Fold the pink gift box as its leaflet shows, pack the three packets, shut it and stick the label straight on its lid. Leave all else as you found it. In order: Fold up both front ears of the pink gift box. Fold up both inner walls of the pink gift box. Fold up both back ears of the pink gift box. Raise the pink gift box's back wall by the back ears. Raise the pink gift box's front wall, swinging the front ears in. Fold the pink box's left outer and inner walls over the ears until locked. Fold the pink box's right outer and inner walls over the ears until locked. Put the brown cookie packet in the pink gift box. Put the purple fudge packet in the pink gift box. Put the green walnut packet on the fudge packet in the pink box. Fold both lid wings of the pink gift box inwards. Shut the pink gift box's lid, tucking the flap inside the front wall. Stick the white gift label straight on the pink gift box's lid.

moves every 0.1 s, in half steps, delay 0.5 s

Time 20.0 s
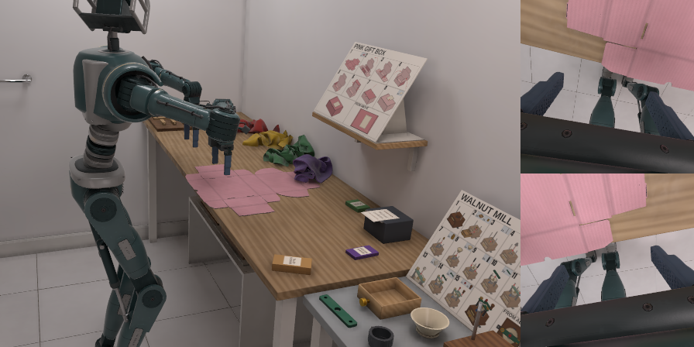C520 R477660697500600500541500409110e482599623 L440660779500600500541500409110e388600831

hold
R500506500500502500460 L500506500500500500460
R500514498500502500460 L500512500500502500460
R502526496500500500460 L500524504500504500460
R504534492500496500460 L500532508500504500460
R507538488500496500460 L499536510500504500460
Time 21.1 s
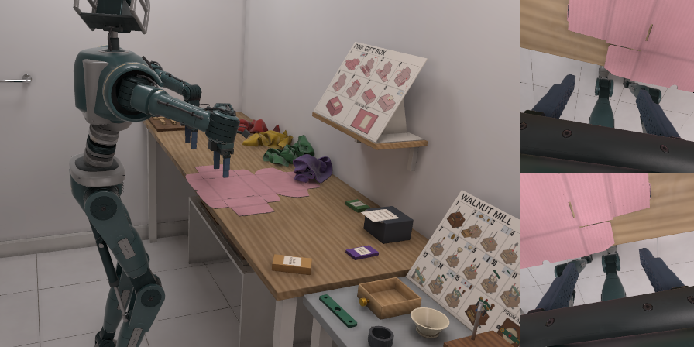C520 R478667696500600500542500409069e481602622 L440666780500600500539500408069e387603832

R507540488500496500467 L501534512500504498467
R507538490500496500500 L501534512500504500500
R507538490 L499536510500504500500
R507542488500496500500 L500538508500504500500
R504552494e498514504 L500550506
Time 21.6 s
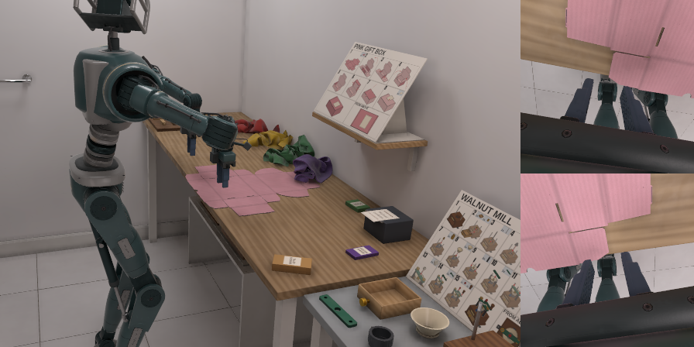C520 R479677693500600500546500411024e479606620 L440676783500600500535500406024e385606831

R502560498e499518510 L502558502
R500546500 L500546500
R498526500 L500526500
R498516500 L500514500
R500514500 L500512500
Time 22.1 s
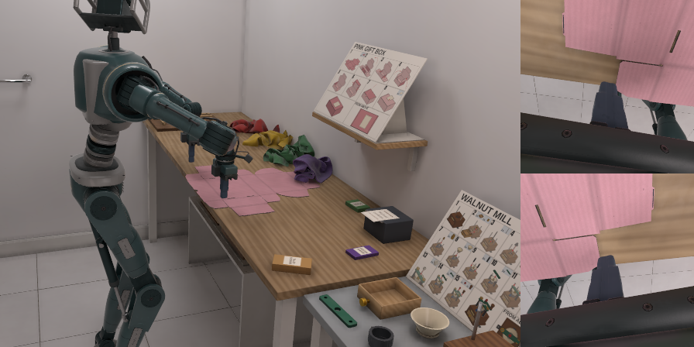C520 R481687690500600500549500413000e478610620 L441684785500600500533500405000e385610830

L500508498
hold
hold
L500500500
hold
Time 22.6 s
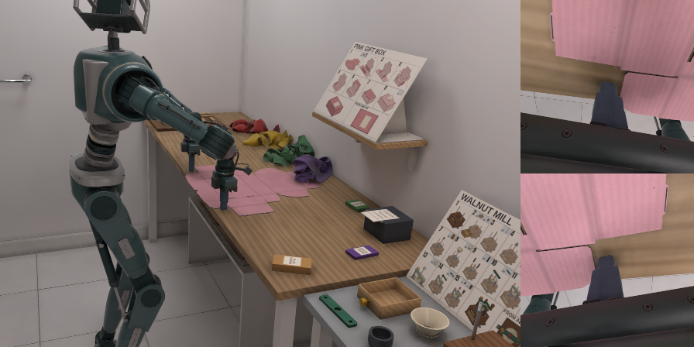C520 R481696690500600500549500413000e478613622 L441694786500600500532500405000e385614829

L500502500
L500504500
hold
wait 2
L502504500e506494500
L502506500
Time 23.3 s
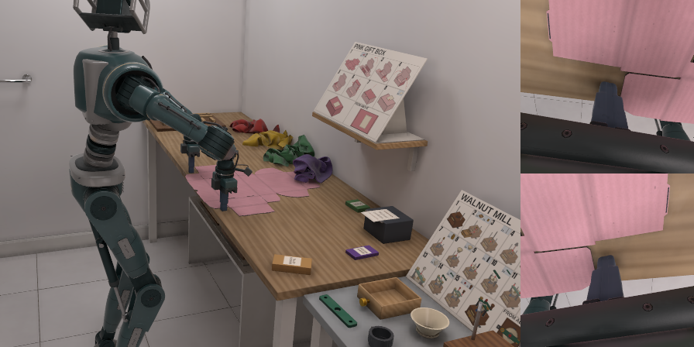C520 R481697690500600500549500413000e478613622 L440695785500600500532500405000e385614829

hold
hold
R498502506 L502504496
R495502510 L505504490
R495502516 L507502486
R493502516 L507502484
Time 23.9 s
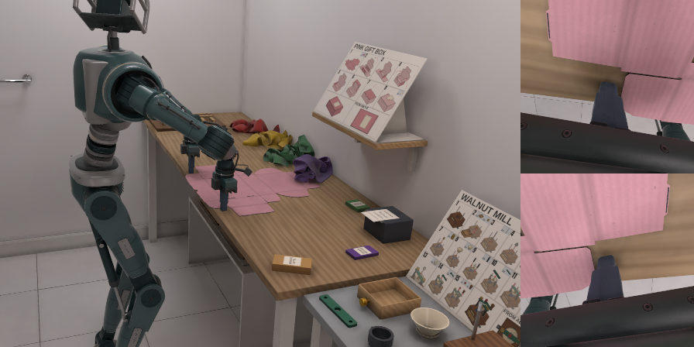C520 R481697690500600500549500413000e478613622 L441695785500600500533500405000e386613829

R495502512 L505502490
hold
hold
hold
hold
hold
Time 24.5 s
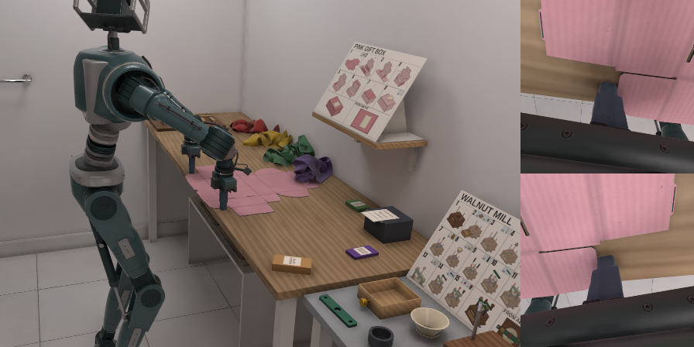C520 R480697692500600499549499413000e478614624 L441695783500600501533501405000e388614828

R498502506 L502502494
R496502508 L504502492
R496502508502500500500
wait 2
R498492508506500494500 L502492494500502492500
R498482508511500487500 L502482494503502484500
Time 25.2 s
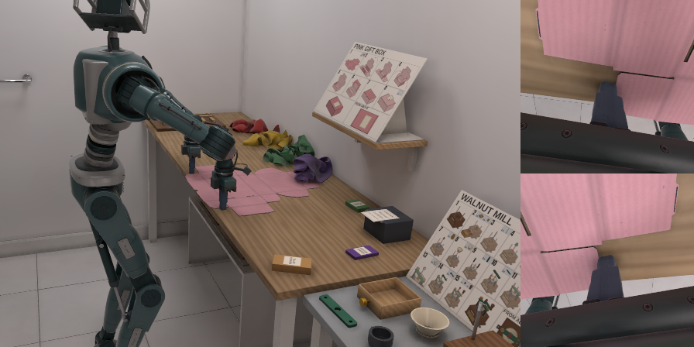C520 R480697692500600499549499413000e478614624 L442695783500600501533501406000e388614828

R496476508515498479500 L502476492506500474500
R493474510518498475500 L505476488506500470500
R493476514517502477500 L505476484506500470500
R493476516515506479500 L507476482505496476500
R491476517509514487500 L507478480503486486500
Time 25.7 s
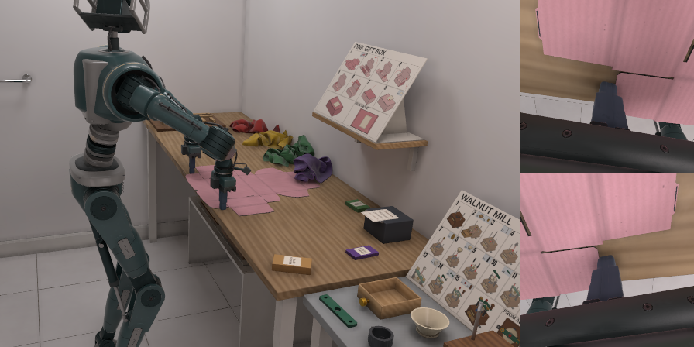C520 R480695692505600501548499412000e478613622 L442693783504600503533501405000e387614828

R489476519504522496500 L507478480498476494500
R489478521504520502500e511502521 L507478478498480498500
R489478521 L509480477498490500500
R488482525502502500500 L512482475
R486484525 L512486475
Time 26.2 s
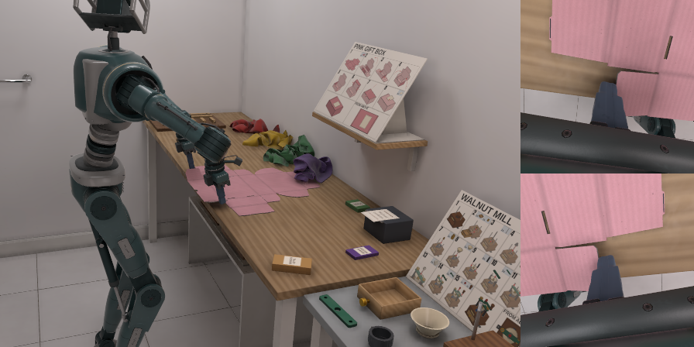C520 R479690694524596511545499411000e475614618 L442688782524596511536502407000e382614830

R486490527 L512490475e525500491
R490492525 L511494477
R495494516 L507494484
hold
hold
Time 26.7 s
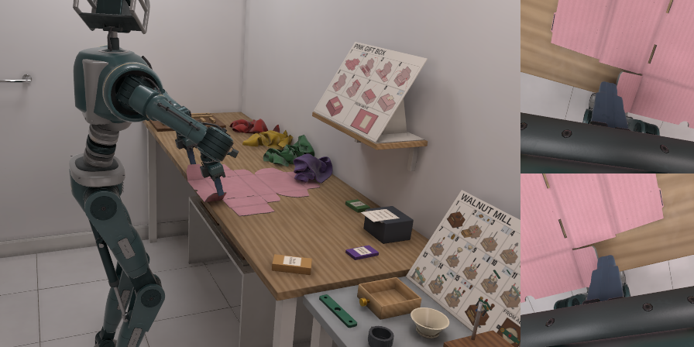C520 R477684698527596508534499406000e478614623 L444682777524596514547501412000e387615828

hold
R498506506495494512500 L502506496495506510500
R493510514491490523500 L507510486489512521500
R488510529488490529500 L514510473486510527500
R481510541488494529500 L518510461488506527500
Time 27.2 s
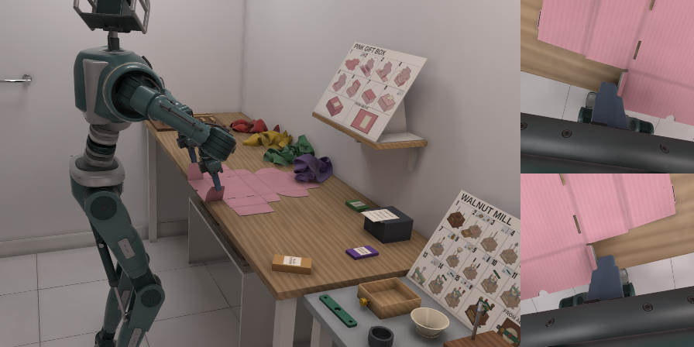C520 R475682702526596509535500406000e479615626 L446680773524596513547500412000e391615826

R479512549491496523500 L521514453491502523500
R479518549493498516500 L521520451493500516500
R479530541e503518550 L517530457
R484540531 L512540467498500502500
R491542519 L509542481e515516481
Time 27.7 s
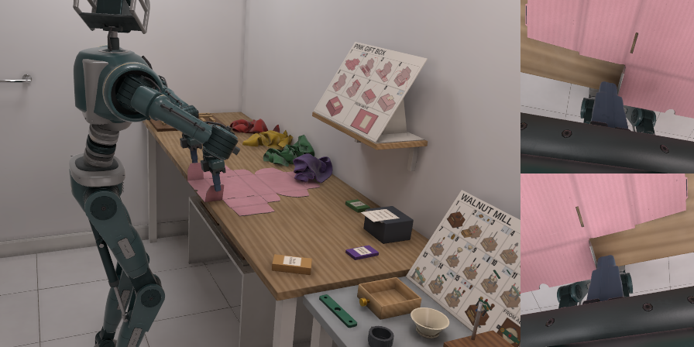C520 R473684706510599504540500408000e481616634 L448682769510599505541500409000e398616823

R495530510 L505530490
R502482496 L500480504
R509428485 L493428516
R514400475 L490400527
R516406465 L488406537
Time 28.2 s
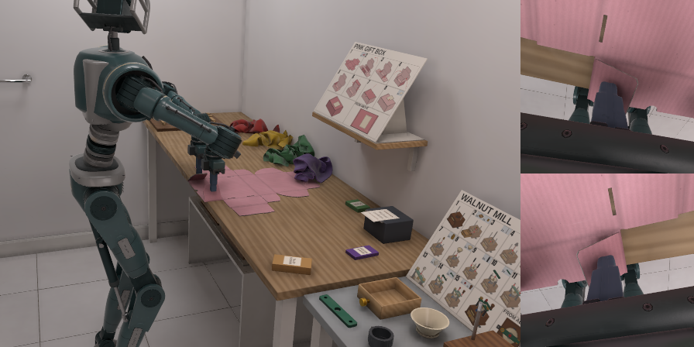C520 R469691717500600500541500409000e482621646 L452689758500600500541500409000e406621815

R537438446e504452440 L488438563
R560472432 L491472590
R576496429 L498498606
R582508435 L508510607e446474531
R586516439 L516516605502500500500
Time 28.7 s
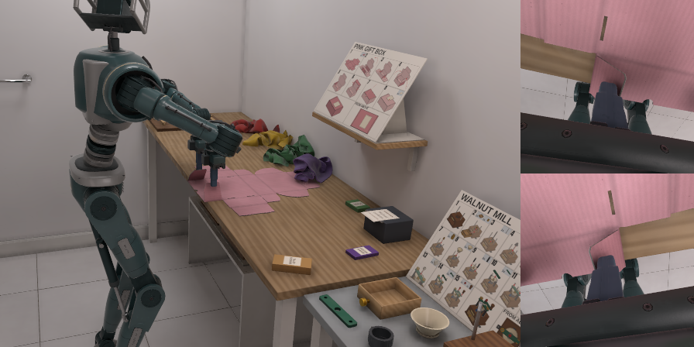C520 R470679714500600500541500409000e484614640 L451677762501600500541499409000e403614821

R590518441 L518518605
R589520445 L518520603
R589524447 L518526601500502500500
R579544455500492498500 L519546589500510498500
R564562466500482498500 L518562571502516498500
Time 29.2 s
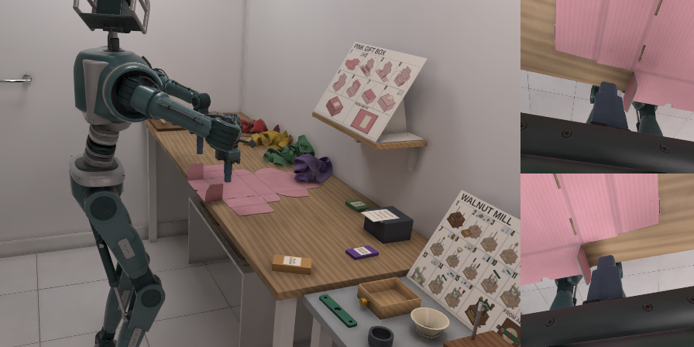C520 R487674697500600500541500409000e480606623 L450672786500600499541499409000e389607830

R535548482 L512546539502514500500
R512518495 L503518512
hold
hold
hold
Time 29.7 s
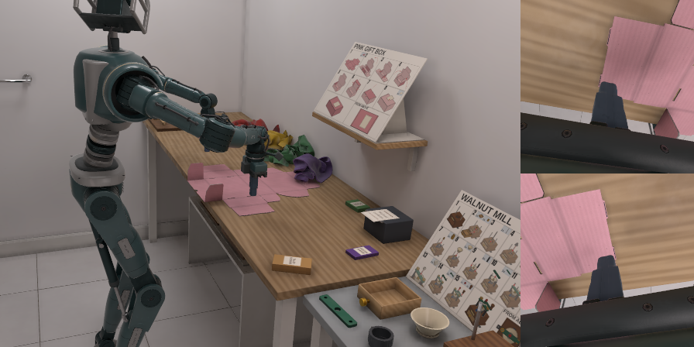C520 R511684682500600500546500411000e478608619 L455682813500600499535499406000e385608831

hold
R500528502500498500500e503506510 L500528500
R500554502e503516516 L500556502
R500556504 L498558500500500500500
R500538504 L500538500
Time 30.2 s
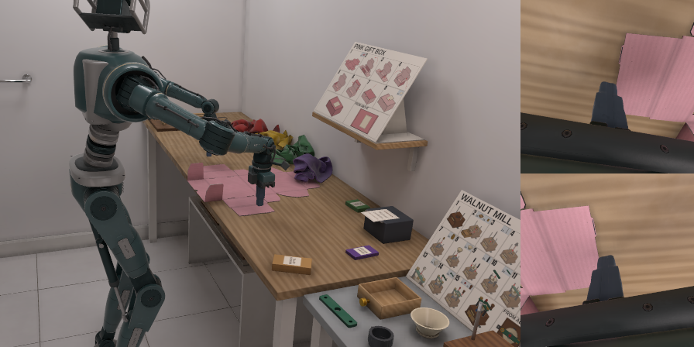C520 R513686682500600500548500412000e478608620 L455684815500600500532500405000e386609830

R498518504 L502518494
R496506508 L504506492
R495502514 L507506486
R493502516 L507506482
hold
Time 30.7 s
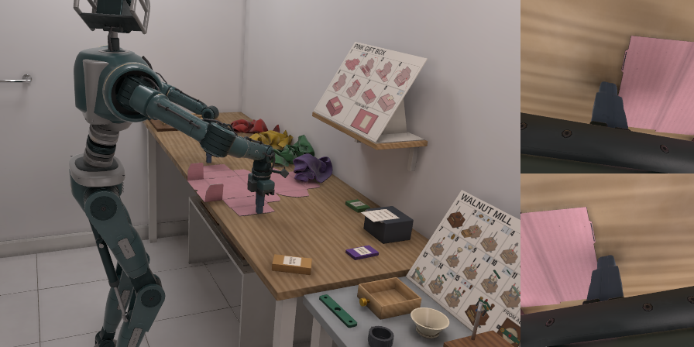C520 R513696682500600500549500413000e479612623 L456694815500600500532500405000e387613829

L505506486
hold
hold
hold
R498502504
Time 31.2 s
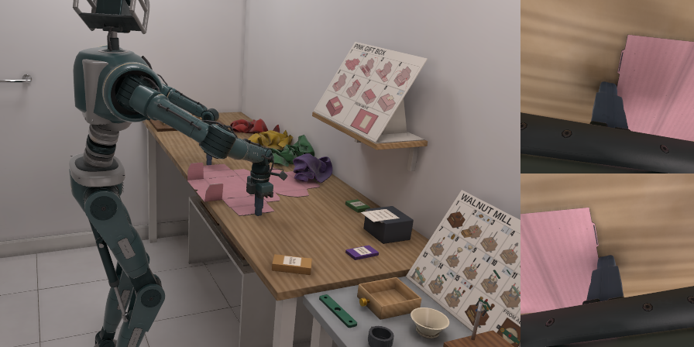C520 R512697684501600499549499413000e479612624 L456694814500600501533501406000e388613828

R500502502 L503504488
R502496494 L500498498
R507490486 L498494506
R507490488 L496492508
hold
L500498502
hold
R500502498 L500502500
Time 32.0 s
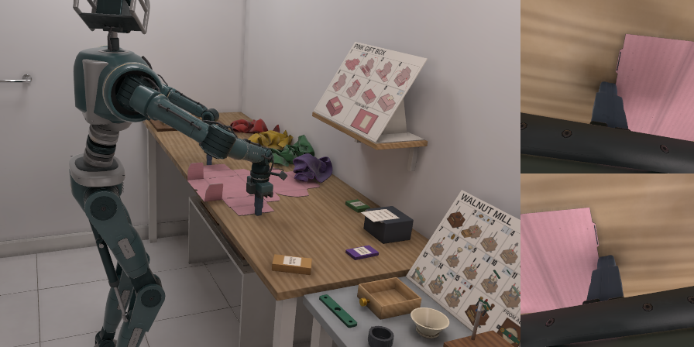C520 R512696683500600500549500413000e479612623 L456694814500600500532500405000e387613828

R500508498 L500508500
R500514500 L500514500
R500512500 L500512500
R500506500
hold
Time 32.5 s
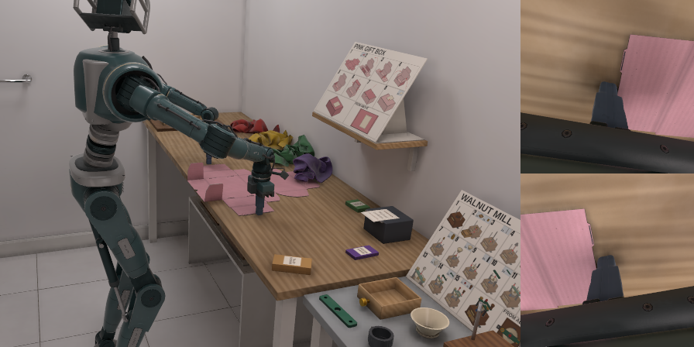C520 R513695682500600500549500413000e479612622 L456693815500600500532500405000e387613829

hold
R498504506 L500506494
R495504512 L505506488
R493502518 L507504482e510498497
R491502519 L507502478e512496497
L505502484
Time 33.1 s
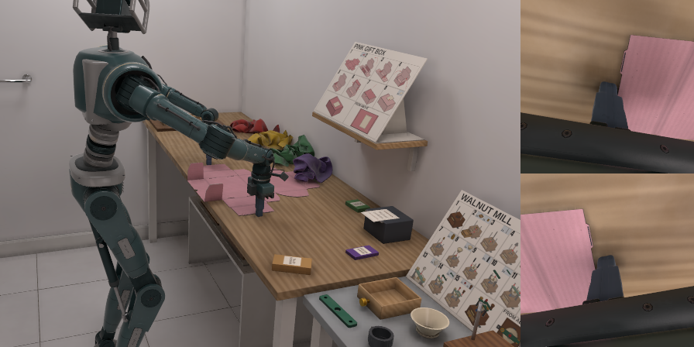C520 R512697682500600500549500413000e478612623 L456694815500600500532500405000e387613828

L505502484
hold
hold
R496490508506500494500 L505490490498502492500
R496480508511500487500 L502480492501502484500
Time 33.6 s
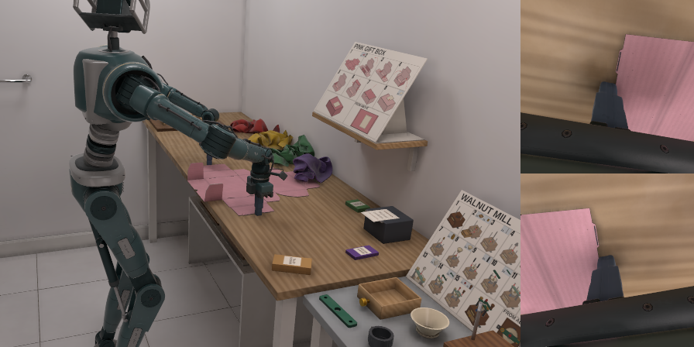C520 R512697684501600499549499413000e479613624 L456694814500600502533502406000e389613828

R495472510515498479500 L502472492504502474500
R495472512518498475500 L505474488506500470500
R495474514517500477500 L507476484506498470500
R493476516515506481500 L507474480506496474500
R491474519509516487500 L507474478503486484500
R489474521504524494500 L507476476498476494500
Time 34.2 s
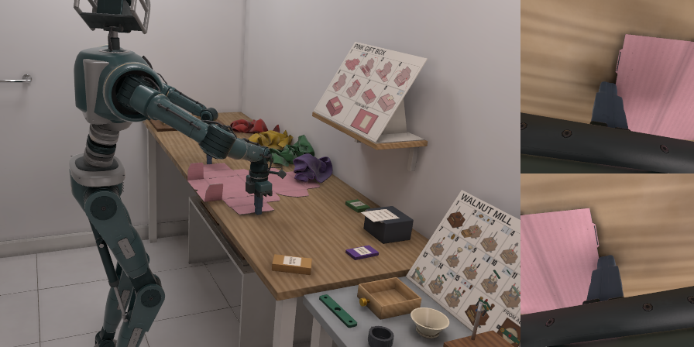C520 R512694684507600502548499412000e477611619 L456692814506600504533501406000e384611830

R487476523504518500500 L510476475498480500500
R486476525504510502500 L512476473
R486478527e511492513 L512478471498498500500
R486482527 L512482471
R486486529 L514486469
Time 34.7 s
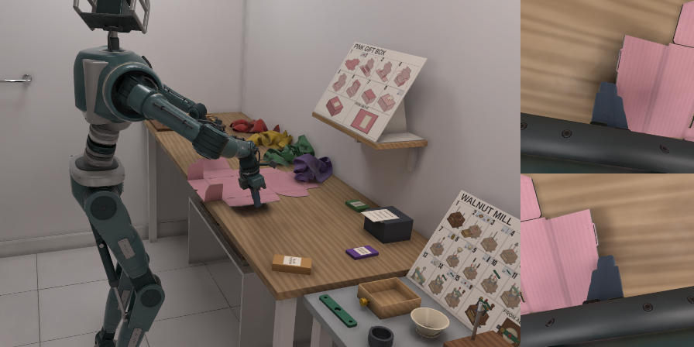C520 R511687686526596510541498409000e475610614 L457685812525596512541501409000e378610832

R486490527 L512490471
R491496519 L509496479
hold
hold
hold
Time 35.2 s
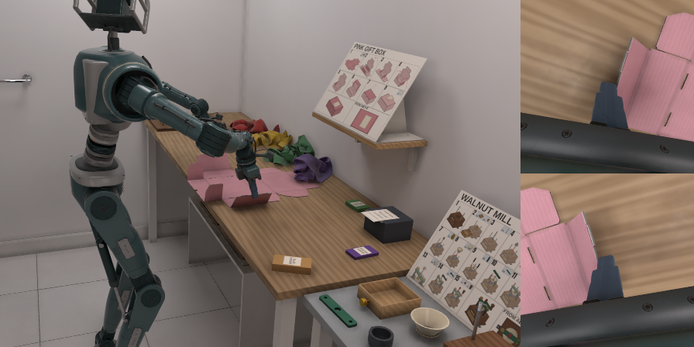C520 R508681692526596509534500406000e477609617 L460679805524596514547501412000e382610831

R495506510495492512500 L502508492493506510500
R491512519489488523500 L507512482489512521500e539494490
R488514531486490529500 L516514471486510529500e557500481
R484516539488494529500 L520514461486506529500
R479520547491496523500 L521520453489504521500
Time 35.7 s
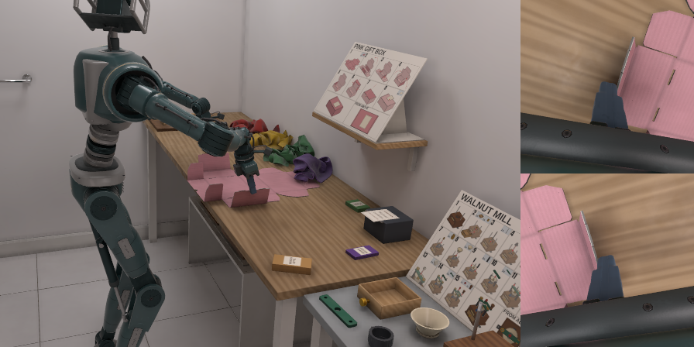C520 R507680695526596509534500406000e478609619 L461678803524596513547501412000e384610831

R477528549493498516500 L521528451493502514500
R479538541 L517538457
R486544529 L512544467
R491544519 L507544478
R495534510 L503534490
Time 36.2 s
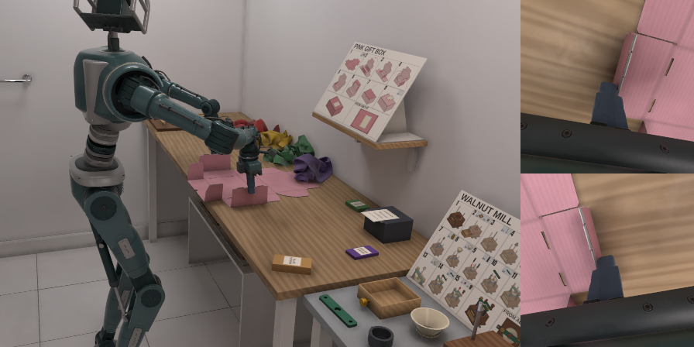C520 R504683701505600502540500409000e483611632 L464681796504600502541500409000e397612825

R500496498 L500494502
R505454488e507472482 L495454512
R509430483 L495430520
R509428479 L493428524
R512430475 L490430525e485462523
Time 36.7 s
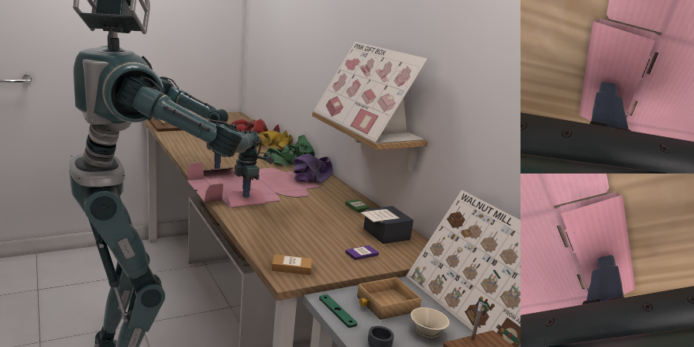C520 R500693710500600500541500409000e483617641 L468691787501600500540500409000e403617819

R517434477 L496436528500500502500
R540458496 L526460534
R567484518 L560486540
R582502531 L578502541500500500500
R582506531 L578504541
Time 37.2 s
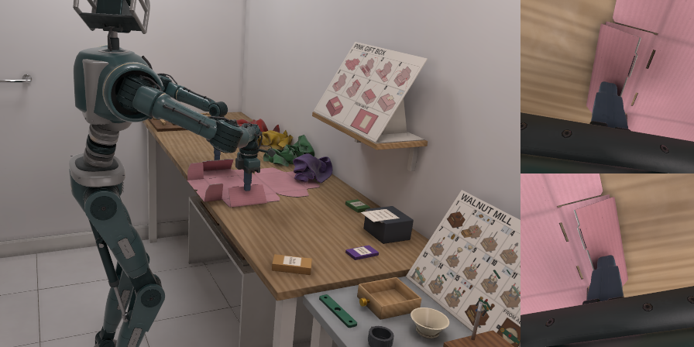C520 R501679706500600500541500409000e484609635 L466677791501600500540500409000e399610825

R575518527 L570516538502500498500
R565536522500498498500e504506558 L560536536502502498500
R541562513500490498500 L537564522502510498500
R518572505500484498500 L513576511502516498500
R502554498500488500500 L500552502502514500500
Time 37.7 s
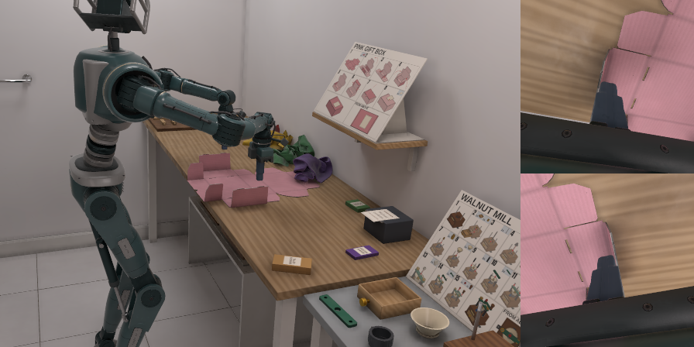C520 R518673709499600500541500409000e486607643 L479670801500600499541500409000e407607821

L498520500500506500500
hold
hold
R498530500 L500528502e504506492
R498556502 L502554502e509518483
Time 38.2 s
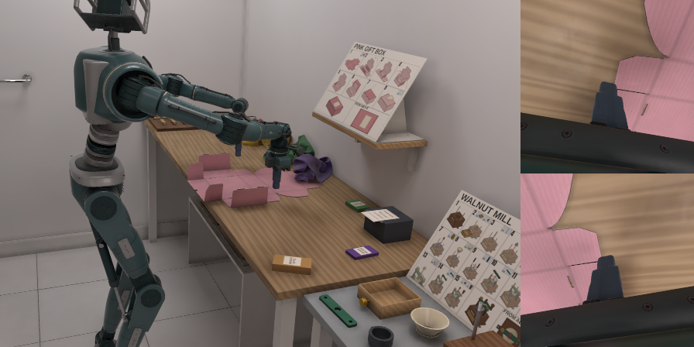C520 R527685712499600500548500412000e486612653 L487683806500600500534500406000e415613813

R498558502 L500556500e507522480
R500536502 L500538500
R498516504 L502518496
R495506510 L505506490
R495502512 L507502486
